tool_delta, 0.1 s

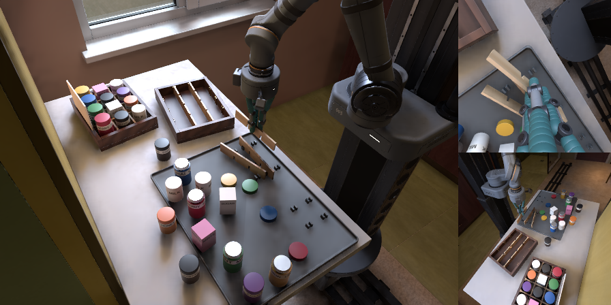R 91 691 784, 1 100 4, 76 -3 65, 11. Camera 779, 1 72 70, 100 -2 0

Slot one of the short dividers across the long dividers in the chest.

R542496496498503481489
